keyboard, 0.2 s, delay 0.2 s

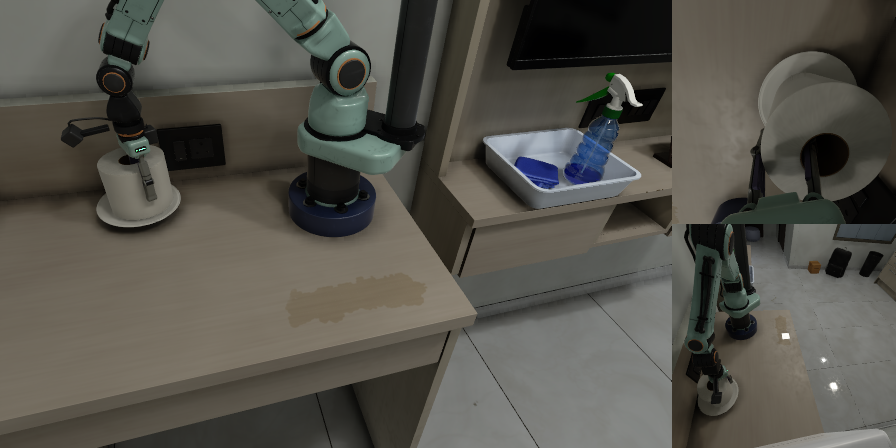R -314 472 657, 0 100 0, -67 0 74, 30. Camera 546, 4 63 77, 100 -6 0

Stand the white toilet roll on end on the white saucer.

> x6
